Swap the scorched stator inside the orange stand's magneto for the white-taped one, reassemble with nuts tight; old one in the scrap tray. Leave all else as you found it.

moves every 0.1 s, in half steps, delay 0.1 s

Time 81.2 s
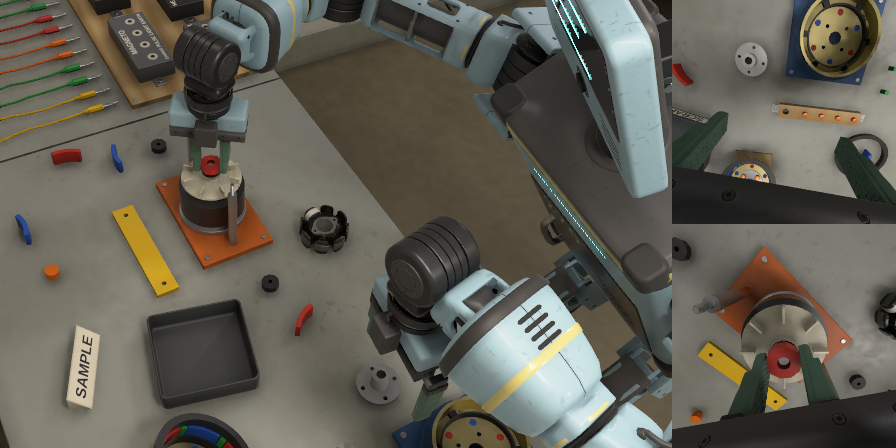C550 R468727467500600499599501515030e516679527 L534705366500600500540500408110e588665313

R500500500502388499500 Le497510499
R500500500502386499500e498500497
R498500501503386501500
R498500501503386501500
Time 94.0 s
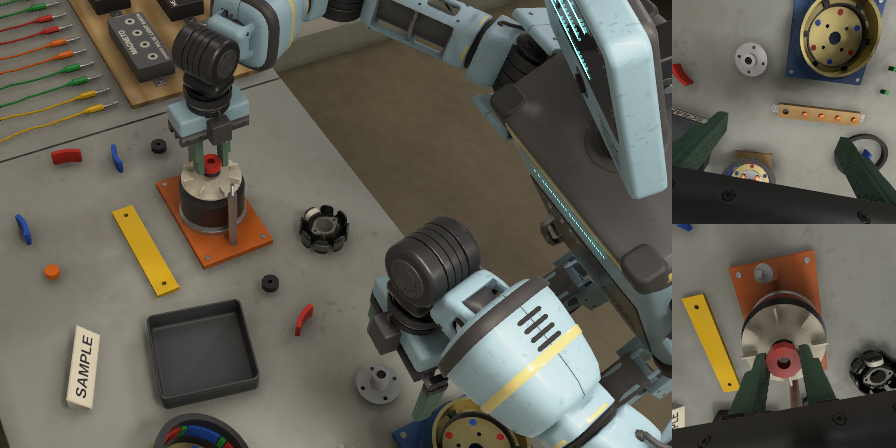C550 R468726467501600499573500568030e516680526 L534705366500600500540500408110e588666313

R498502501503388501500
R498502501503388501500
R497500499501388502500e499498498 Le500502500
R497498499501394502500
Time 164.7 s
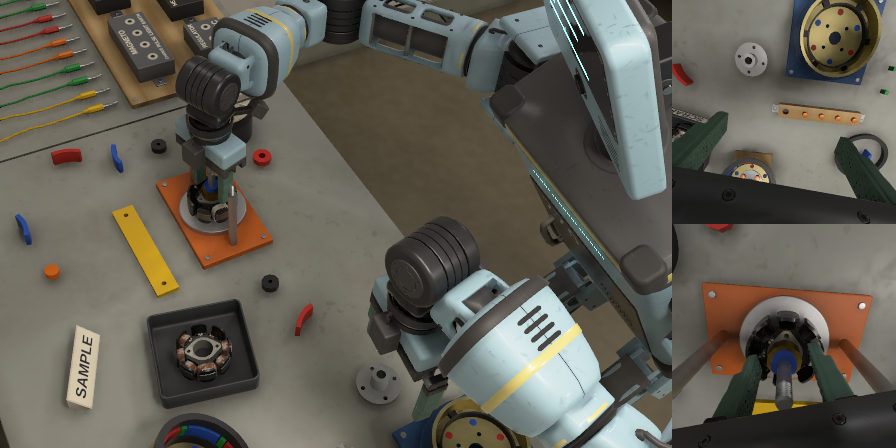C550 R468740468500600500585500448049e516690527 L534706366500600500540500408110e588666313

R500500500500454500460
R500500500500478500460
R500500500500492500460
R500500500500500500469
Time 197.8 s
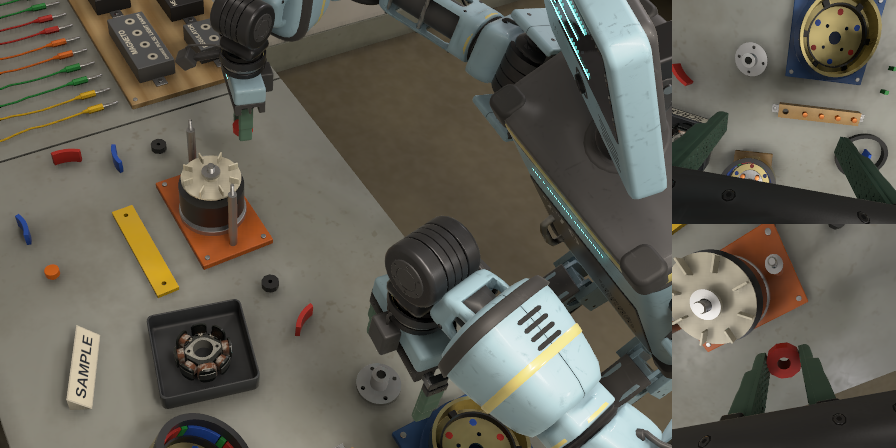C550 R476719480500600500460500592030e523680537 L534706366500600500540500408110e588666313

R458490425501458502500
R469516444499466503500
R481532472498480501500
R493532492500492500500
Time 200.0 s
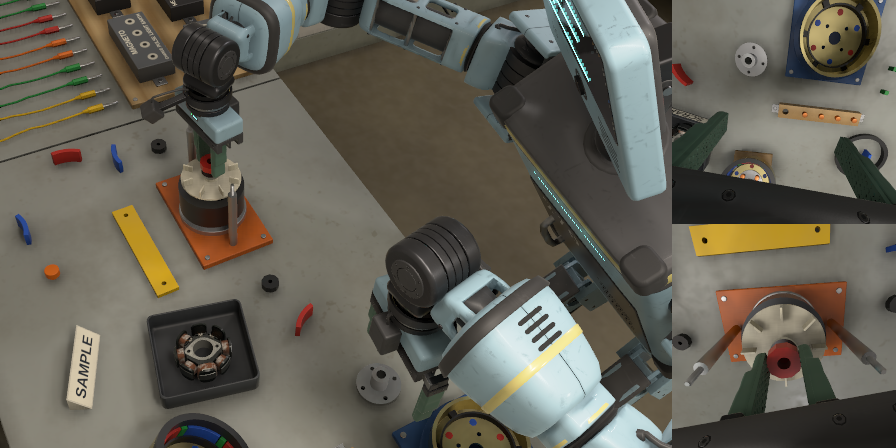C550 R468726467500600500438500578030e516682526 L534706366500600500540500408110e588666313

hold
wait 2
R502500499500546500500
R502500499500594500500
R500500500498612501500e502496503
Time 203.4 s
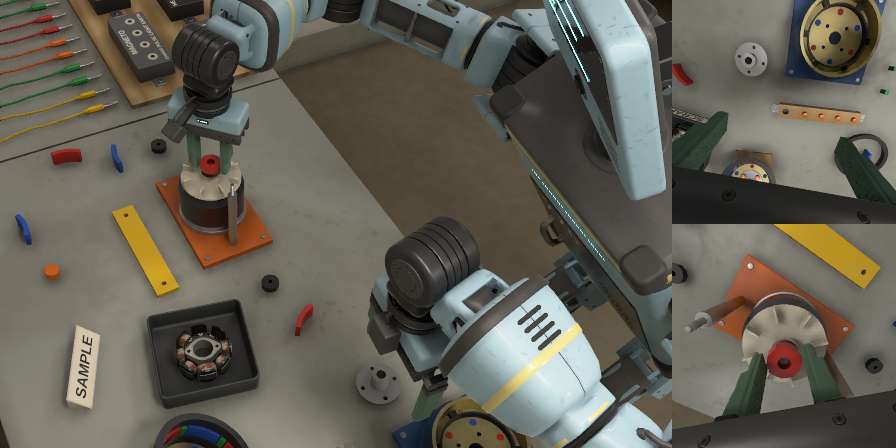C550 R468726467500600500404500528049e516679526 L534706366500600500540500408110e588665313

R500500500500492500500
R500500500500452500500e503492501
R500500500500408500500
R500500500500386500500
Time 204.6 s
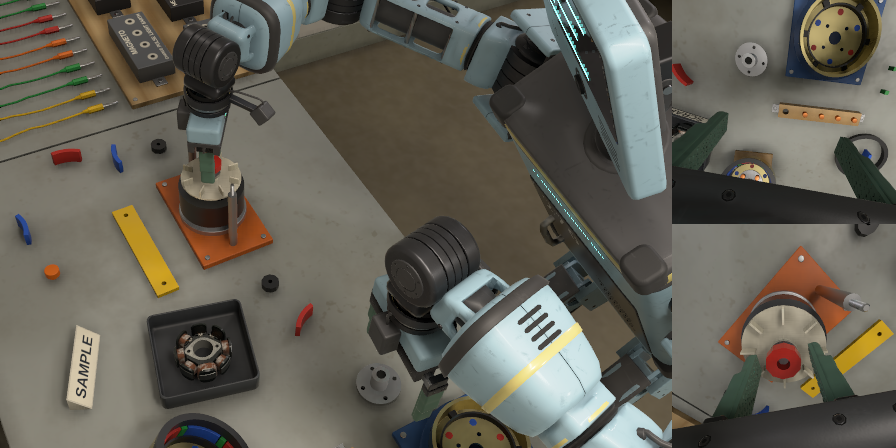C550 R468726467500600500524500403049e516680526 L534706366500600500540500408110e588665313

R500500500500382500500
R500502500500384500500e498502501
R500500500502390499500
R500498500502418499500
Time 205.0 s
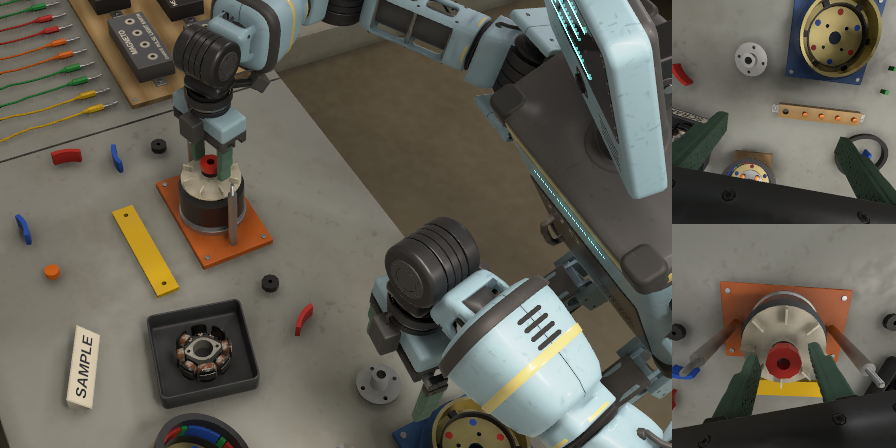C550 R468727467500600500585500447049e516681526 L534706366500600500540500408110e588665313

R500498500500452500460
R500500500500478500460
R500500500500494500460
hold
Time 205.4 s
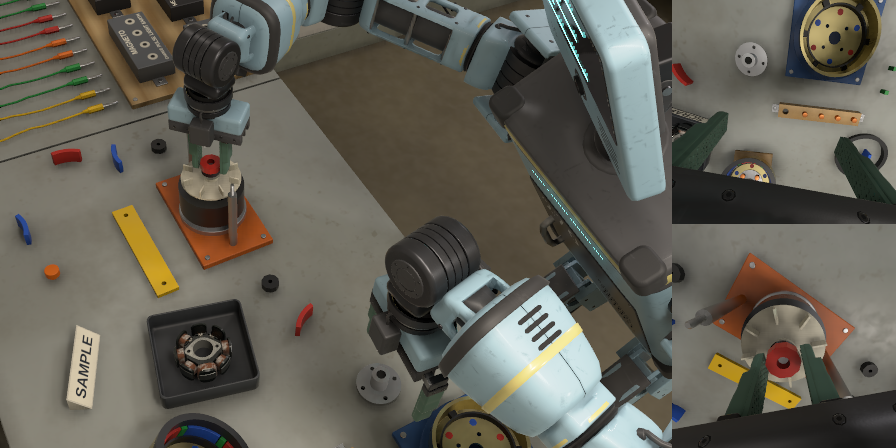C550 R468726467500600500597500477031e516681526 L534705366500600500540500408110e588665313

R500500500500508500500
R500500500500550500500e501494502
R500500500500594500500
R500500500500612500500
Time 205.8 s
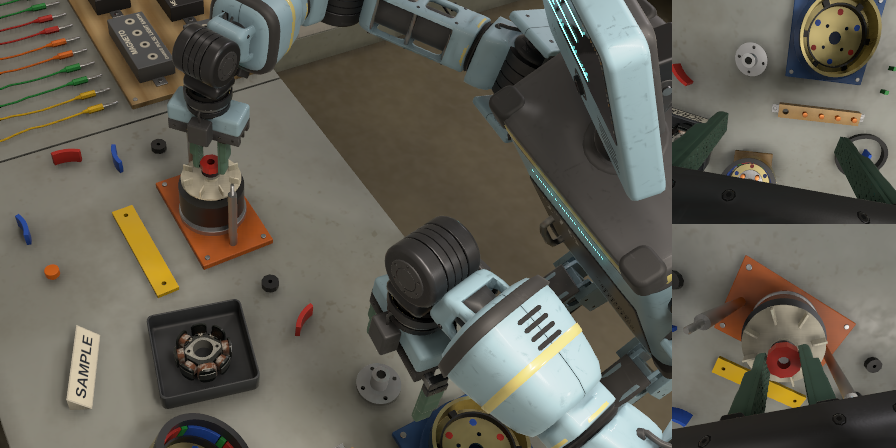C550 R468726467500600500582500443030e516681526 L534705366500600500540500408110e588665313

R500500500498614501500e501496502
R500500500498616501500
R500500500498616501500
R500500500499618503500e501496502 Le500502500
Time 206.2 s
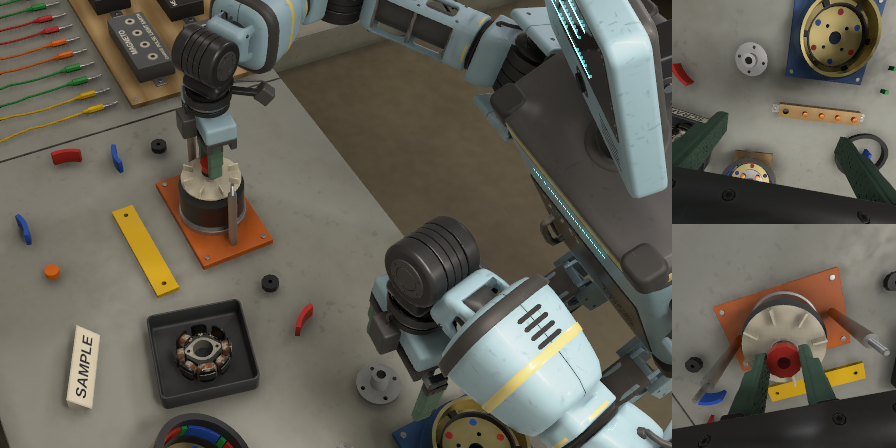C550 R468726467500600500522500402030e516680526 L534706366500600500540500408110e589665313

R500500500499618503500
R502500499499616503500
R500500500499616503500e501494502 Le500502500
R500500500499616503500
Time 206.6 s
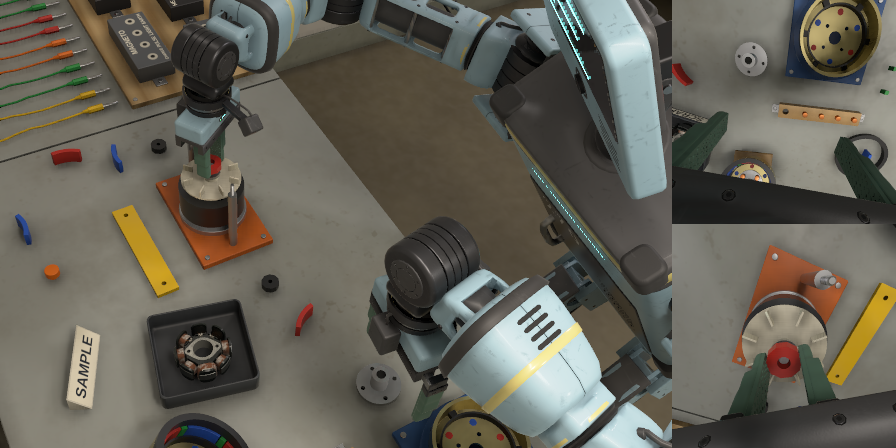C550 R468726467500600500439500421030e516679526 L534706366500600500540500408110e588665313

R500500500499616503500
R500500500499616503500e500496500
R500500500501610502500
R500500500501582502500
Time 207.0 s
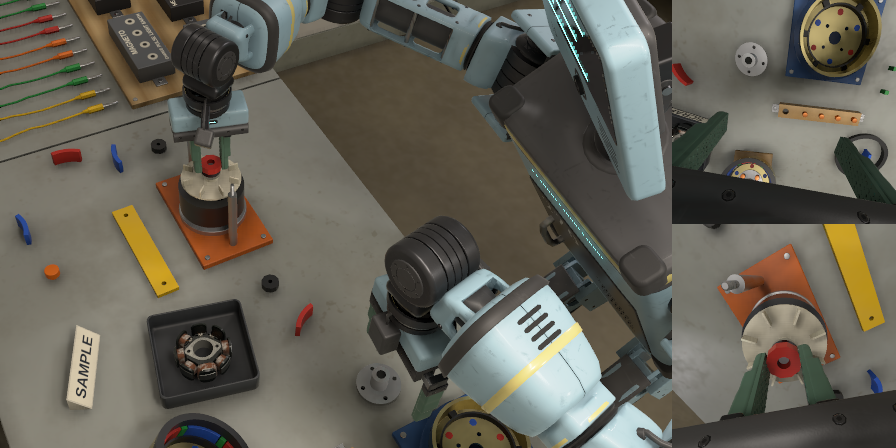C550 R468727467501600500400501506030e516679526 L534705366500600500540500408110e589665313

R500500500501548502518
R500500500501522502500
hold
hold
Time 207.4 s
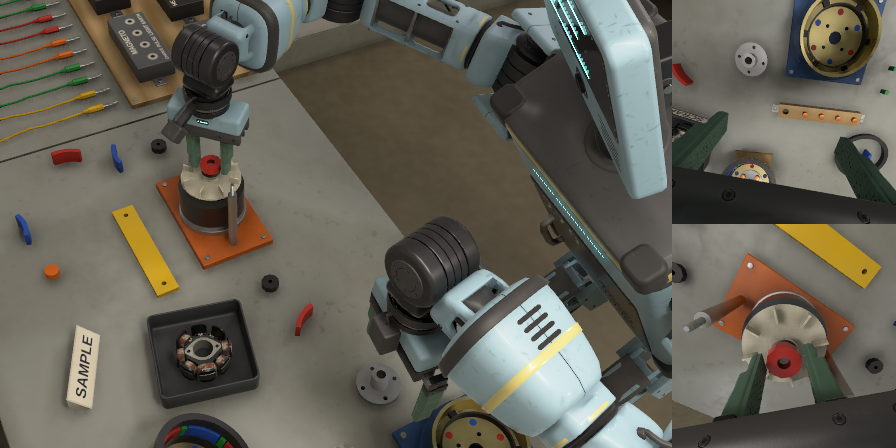C550 R468727467500600500404500528048e516679526 L534706366500600500540500408110e589665313

hold
R500500500500500500500
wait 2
R500500500500452500500e503494501
R500500500500406500500
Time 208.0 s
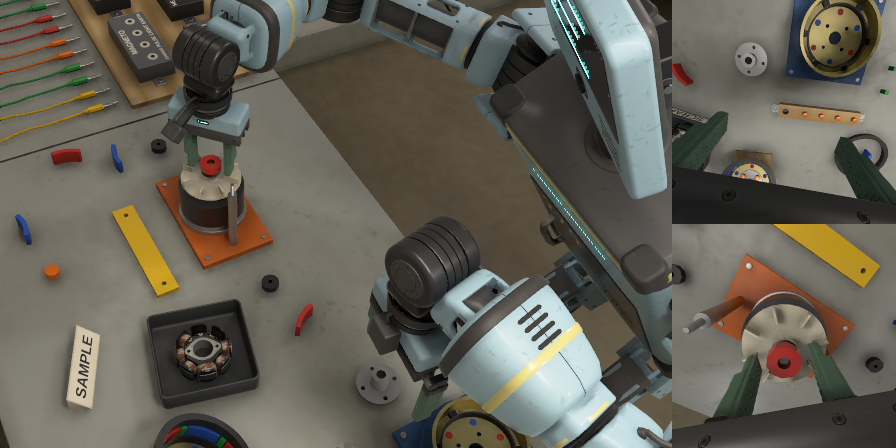C550 R468727467500600500400500503048e516679526 L534706366500600500540500408110e589665313

R500500500500388500500
R500500500500388500500
R500500500502386499500e501500497
R500500500502384499500
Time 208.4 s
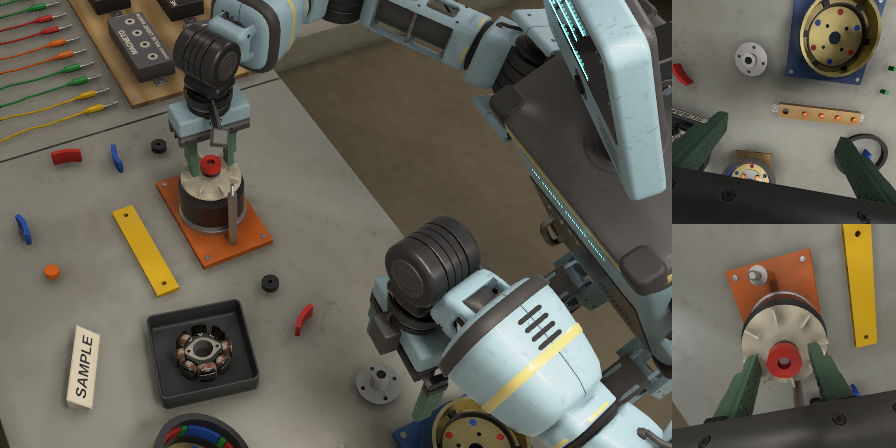C550 R468727467500600500424500435048e516680526 L534705366500600500540500408110e588665313

R500500500500386500500
R500502500500388500500e498502501
R500500500502386499500
R500500500502386499500
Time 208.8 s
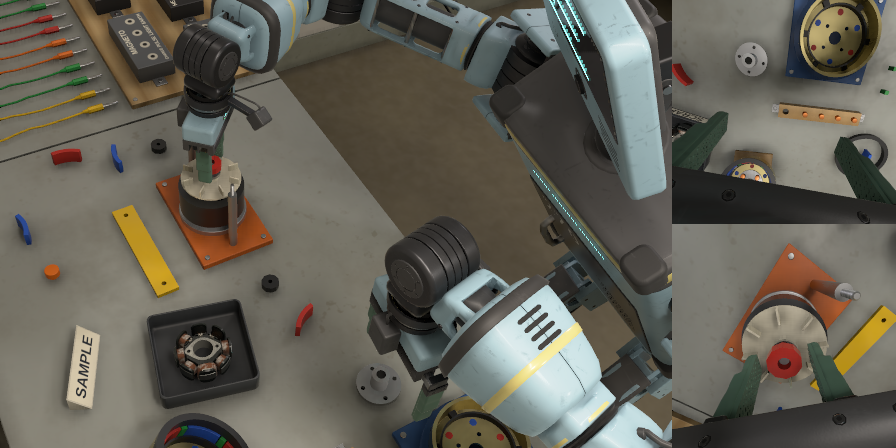C550 R468726467500600500499500400048e516680526 L534705366500600500540500408110e588665313

R500500500500386500500e500500500 Le500502500
R500500500500388500500
R500498500502386499500
R500500500502386499500e500502500
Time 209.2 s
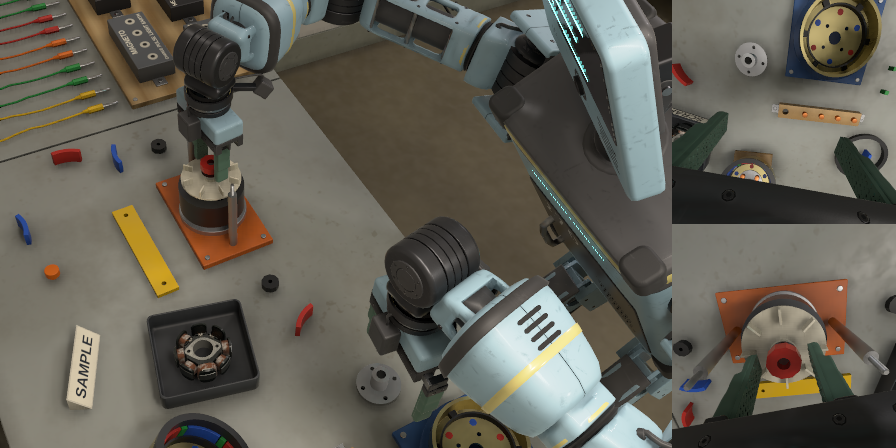C550 R468726467500600500575500434048e516681526 L534705366500600500540500408110e589665313

R500500500500386500500
R500500500500386500500
R500500500502386499500e500500500
R500500500502386499500
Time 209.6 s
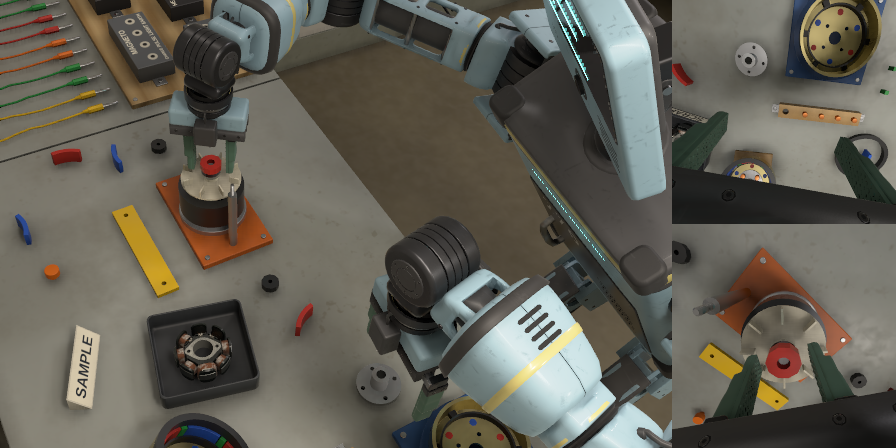C550 R468726467500600500597500524048e516681526 L534706366500600500540500408110e589665313

R500500500500388500500
R500502500500386500500e498496501
R500500500502386499500
R500498500502388499500
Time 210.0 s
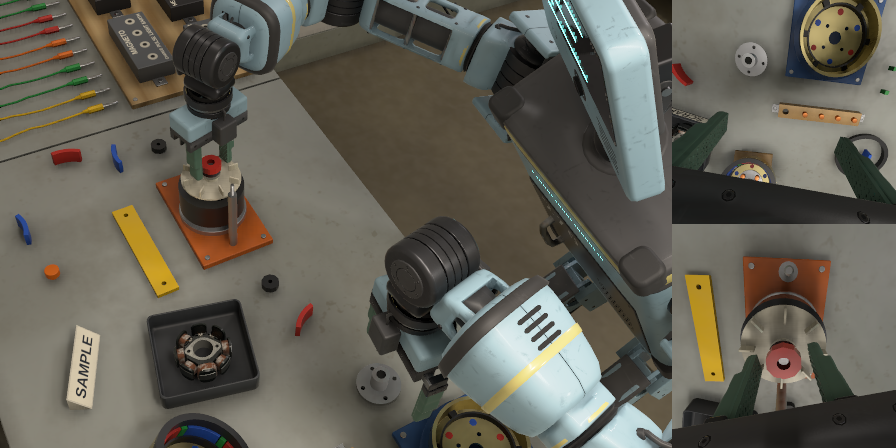C550 R468727467500600500555500584048e516681526 L534706366500600500540500408110e588666313

R500498500500386500500
R500502500500386500500e501500502
R500500500500390500500
R500500500500414500500
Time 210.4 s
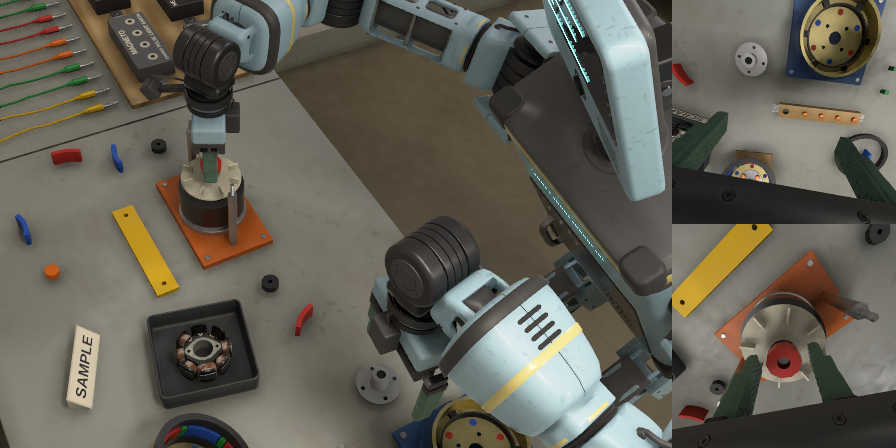C550 R468726467500600500474500596048e516682526 L534705366500600500540500408110e589665313

R500502500500446500460
R500500500500474500460
R500500500500490500460
R500500500500498500467
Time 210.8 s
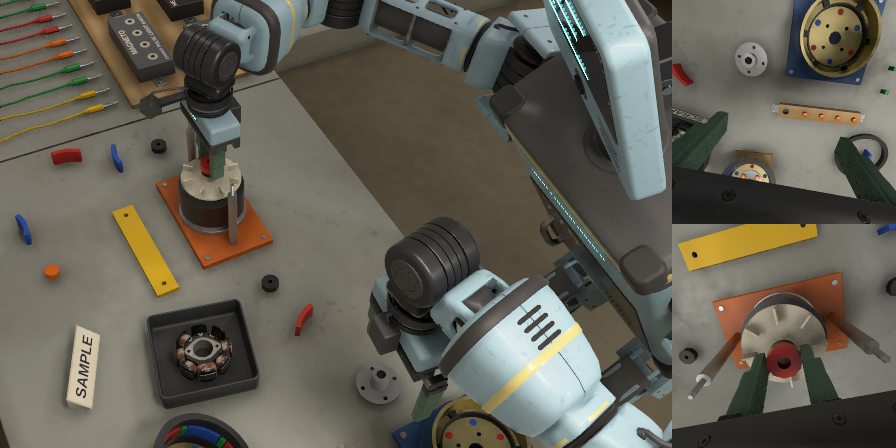C550 R468727467500600500449500586030e516682526 L534706366500600500540500408110e588665313

R500500500500504500500
R500500500500540500500
R500500500500584500500e500494500
R500500500500608500500
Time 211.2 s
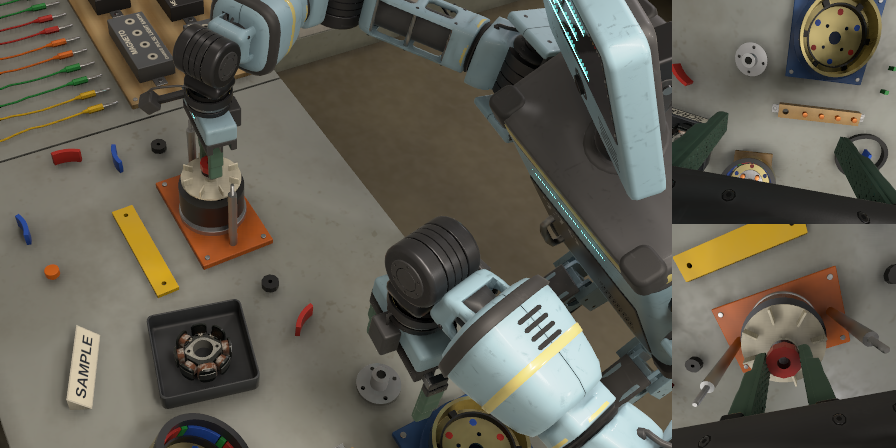C550 R468727467500600500478500598030e516682526 L534706366500600500540500408110e588665313

R500500500500614500500
R500500500500614500500e500496500
R500500500498614501500
R500500500498612501500
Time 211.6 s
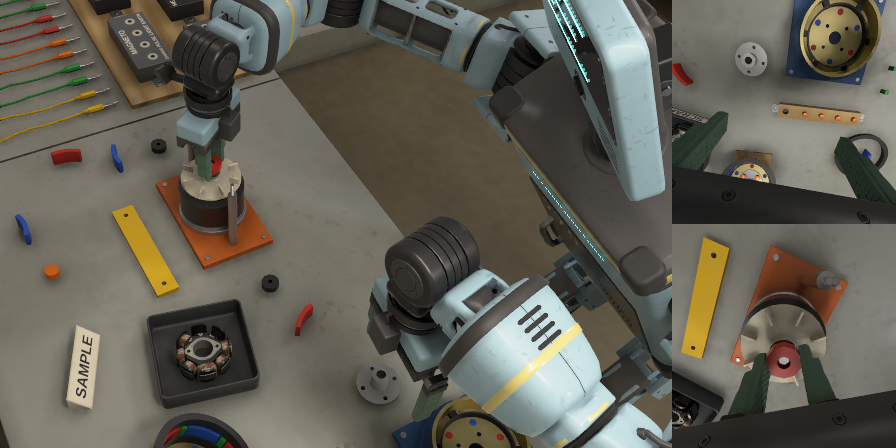C550 R468727467500600500568500574030e516682526 L534706366500600500540500408110e588665313

R500500500498614501500e502496503
R500500500499614503500
R500500500499612503500
R500500500499614503500e501496502 Le500502500
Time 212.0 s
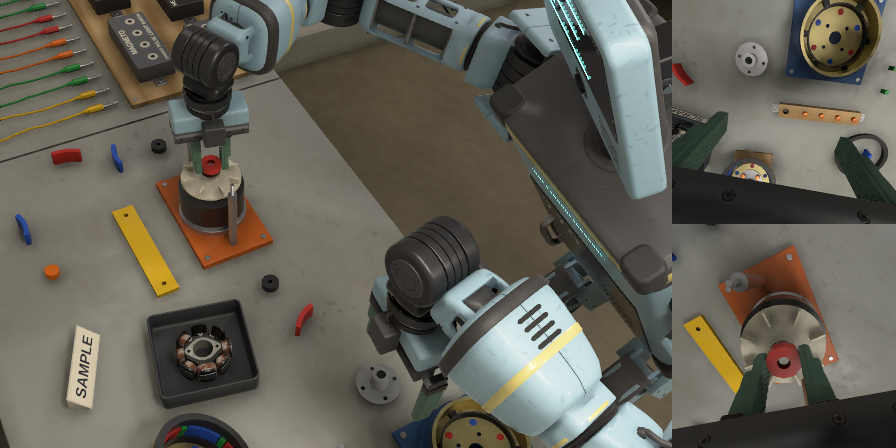C550 R468727467501600500600499498030e516681526 L534706366500600500540500408110e588665313

R500500500499614503500
R500500500499614503500
R500500500501614502500e499496503
R500500500501612502500
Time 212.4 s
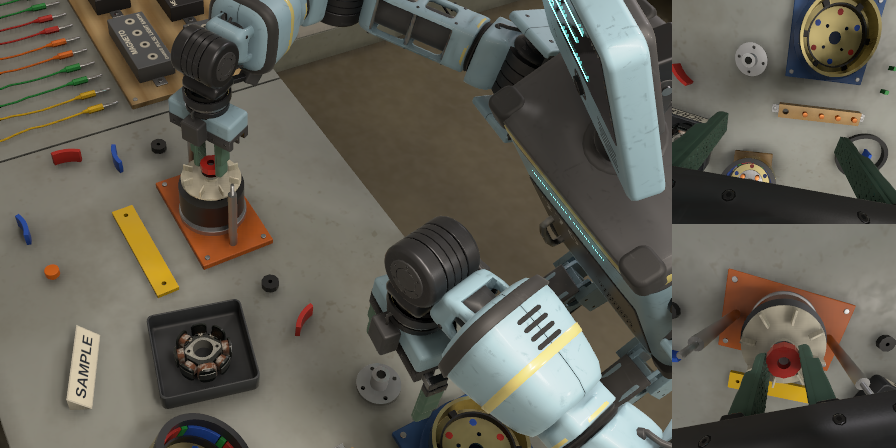C550 R468727467501600500571499430030e516681526 L534706366500600500540500408110e589665313

R500500500501614502500
R500500500501616502500e499496503
R500500500501614502500
R500500500501614502500
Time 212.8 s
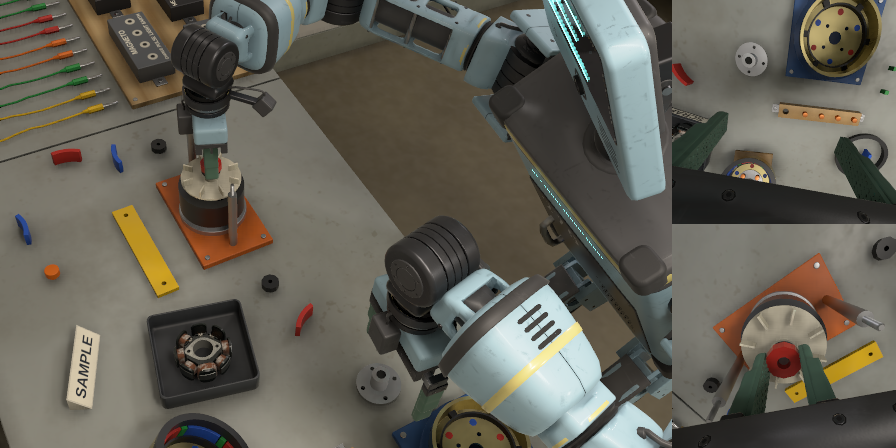C550 R468727467501600499495499400030e516680526 L534705366500600500540500408110e589665313

R500500500501614502500e501494502 Le502500499
R502500499501614502500
R502500499501614502500
R502500499501614502500e503494501
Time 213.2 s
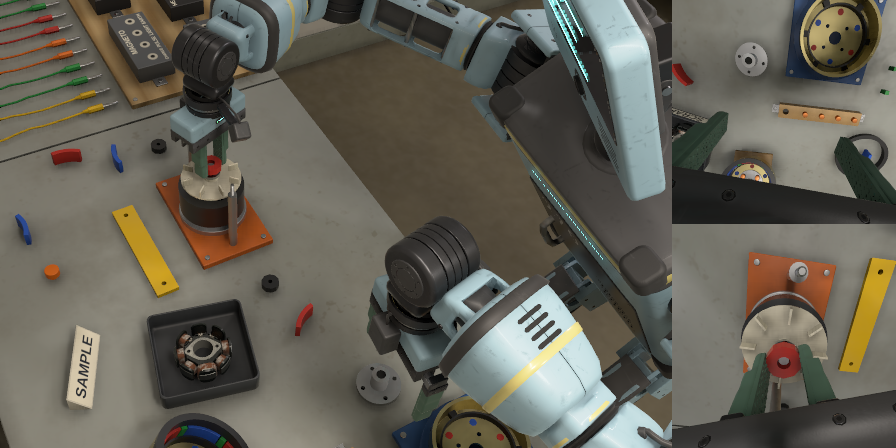C550 R468727467500600499421500439030e516680527 L534706366500600500540500408110e589665313

R500500500501614502500
R500500500501614502500
R500500500501594502500
R500498500503560501519
